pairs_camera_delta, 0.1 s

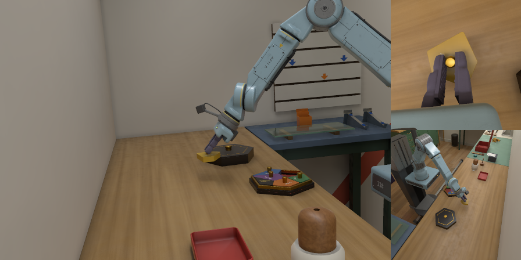R 41 56 1263, -58 80 13, -5 -20 98, 12. Camera 404, -7 -98 -20

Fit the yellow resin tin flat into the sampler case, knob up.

position x=+24 y=+1 z=-7 rotation rx=-1.1 ry=-9.2 rz=-2.1 grip=-12
